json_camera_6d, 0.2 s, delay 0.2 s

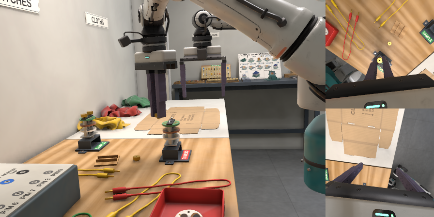R 148 -54 1125, 5 99 16, 98 -2 -18, 128. L -12 11 854, 6 98 16, -62 -9 78, 18. Base. Camera 294, -6 -98 -17
{"right": {"position": [0.148, -0.054, 1.125], "rotation": [0.177, -0.170, 0.969, 0.983, -0.019, -0.183], "gripper": 0.128}, "left": {"position": [-0.012, 0.011, 0.854], "rotation": [-0.780, 0.149, -0.608, -0.623, -0.089, 0.777], "gripper": 0.018}, "base": [0.000, 0.000, 0.000]}

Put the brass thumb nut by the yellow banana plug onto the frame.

{"right": {"position": [0.152, -0.056, 1.132], "rotation": [0.177, -0.175, 0.968, 0.983, -0.022, -0.184], "gripper": 0.128}, "left": {"position": [0.022, 0.000, 0.912], "rotation": [-0.121, 0.173, -0.978, -0.991, 0.038, 0.129], "gripper": 0.000}, "base": [0.000, 0.000, 0.000]}
